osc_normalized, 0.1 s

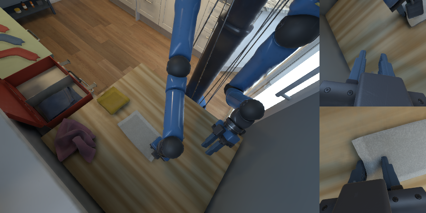R 585 101 778, -1 -20 -98, -7 -98 20, 36. L 467 262 909, 67 -6 -74, -59 -65 -48, 28. Base. Camera 731 135 1483, -42 -22 -88, -65 75 12

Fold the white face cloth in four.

[0.000, -0.006, 0.002, -0.008, 0.000, 0.000, 0.42, 0.000, 0.000, 0.000, 0.000, 0.000, 0.000, 0.39, 0.000, 0.000, 0.000]
